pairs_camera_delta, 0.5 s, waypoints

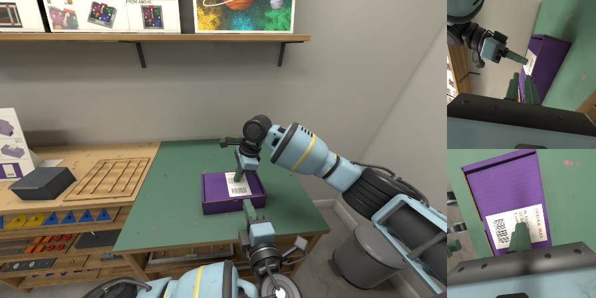R 50 107 563, -24 80 55, -13 -58 80, 0. L 68 165 443, -14 -48 87, 2 87 49, 12. Base. Head -12 34. Camera 486, 0 -83 -56

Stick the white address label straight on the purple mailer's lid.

R: position x=+3 y=+16 z=-18 rotation rx=+0.4 ry=-0.2 rz=-0.7 grip=+1 | L: position x=+1 y=+0 z=+0 rotation rx=+0.0 ry=+0.0 rz=+0.0 | base forward=+0 left=+0 turn_left=+0.0 | head pan=+0.1 tilt=+0.0
